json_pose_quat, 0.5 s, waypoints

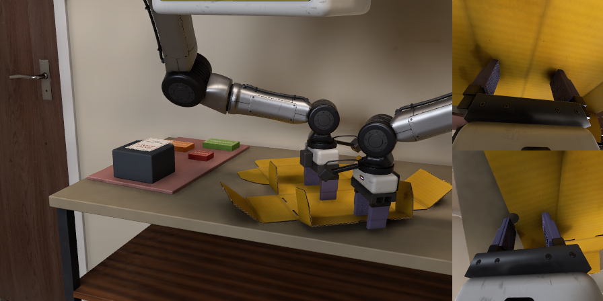R 260 -118 22, 4 5 -100, 71 70 7, 50. L 382 45 15, 0 0 -100, -71 -71 0, 94. Base. Camera -752 -427 451, 80 53 -27, 55 -84 0
{"right": {"position": [0.260, -0.118, 0.022], "rotation": [0.011, 0.383, 0.923, 0.031], "gripper": 0.050}, "left": {"position": [0.382, 0.045, 0.015], "rotation": [0.000, -0.924, 0.383, 0.000], "gripper": 0.094}, "base": [0.000, 0.000, 0.000]}

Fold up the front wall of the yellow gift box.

{"right": {"position": [0.277, -0.102, 0.051], "rotation": [0.004, 0.383, 0.923, 0.018], "gripper": 0.041}, "left": {"position": [0.380, 0.043, 0.006], "rotation": [-0.001, -0.924, 0.382, -0.001]}}
